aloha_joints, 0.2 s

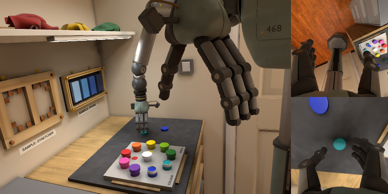R joints 4 105 -76 97 -17 8 45, 162 -654 920, 0 1 -100, 69 72 1, 67, tips 0 -43 145, 23 41 146, 0 42 147, -23 42 146. L joints 125 6 -110 96 -70 33 -90, 485 -23 1264, 0 0 -100, 0 -100 0, 126, tips 0 76 145, 23 -74 147, 0 -74 147, -23 -74 147. Torso joints 920. Base. Camera 724 175 1357, -56 -79 -27, -80 60 -9
[2.179, 0.107, -1.915, 1.681, -1.230, 0.570, -1.574, 1.00, 0.000, 0.076, 0.145, 0.023, -0.074, 0.147, 0.000, -0.074, 0.147, -0.023, -0.074, 0.147, 0.064, 1.825, -1.324, 1.698, -0.303, 0.141, 0.790, 0.53, 0.000, -0.043, 0.145, 0.023, 0.041, 0.146, 0.000, 0.042, 0.147, -0.023, 0.042, 0.146, 0.920, 0.000, 0.000, 0.000]

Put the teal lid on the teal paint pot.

[2.179, 0.106, -1.915, 1.680, -1.230, 0.571, -1.574, 1.00, 0.000, 0.076, 0.145, 0.023, -0.074, 0.147, 0.000, -0.074, 0.147, -0.023, -0.074, 0.147, 0.059, 1.786, -1.322, 1.667, -0.303, 0.131, 0.784, 0.47, 0.000, -0.038, 0.145, 0.023, 0.036, 0.146, 0.000, 0.037, 0.147, -0.023, 0.037, 0.146, 0.920, 0.000, 0.000, 0.000]
